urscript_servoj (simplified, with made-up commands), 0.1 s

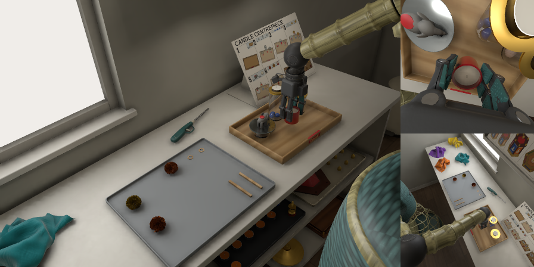R joints 143 49 11 104 -61 -54 21, 688 -488 88, 0 1 -100, 2 -100 -1, 52. Torso joints 605. Base. Camera 4 439 876, 64 -46 -61, -63 -77 -8
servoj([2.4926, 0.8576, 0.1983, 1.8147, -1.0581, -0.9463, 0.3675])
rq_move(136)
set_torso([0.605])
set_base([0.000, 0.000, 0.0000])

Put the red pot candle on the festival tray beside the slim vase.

servoj([2.4616, 0.8751, 0.1944, 1.7814, -1.0772, -0.9324, 0.3428])
rq_move(149)
set_base([0.000, 0.000, -0.0001])
